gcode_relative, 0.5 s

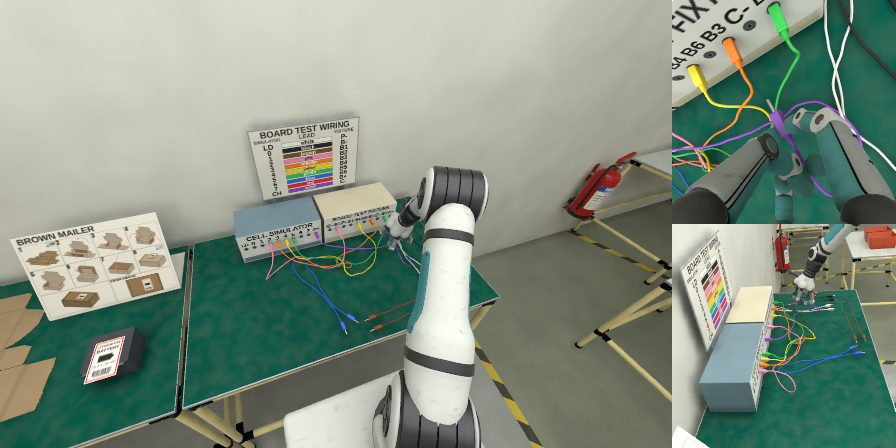R 681 -299 951, 44 7 -89, -89 -12 -45, 39, tips 0 28 100, 11 -2 143, 16 22 109, -16 22 108, -12 -2 144. Base. Camera 21 158 1732, 69 -24 -68, -32 -95 0

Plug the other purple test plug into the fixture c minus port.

G91 G1 X48.3 Y-7.3 Z-11.7 A0.2 B-2.5 C-6.0 S39.4
